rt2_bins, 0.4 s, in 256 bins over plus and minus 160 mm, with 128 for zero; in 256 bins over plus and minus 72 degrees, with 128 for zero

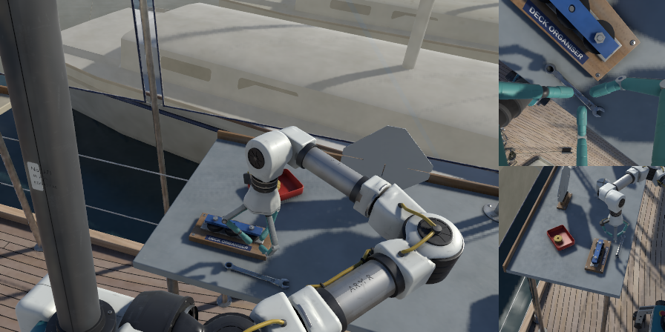R 462 -144 59, -7 1 -100, 21 -98 -2, 26, tips 0 -20 167, 17 9 168, -17 10 168. Camera -216 -291 855, 77 20 -61, 28 -96 4

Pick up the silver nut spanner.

0 115 122 124 134 127 198 217 128 128 128 128 128 128 128 128 128
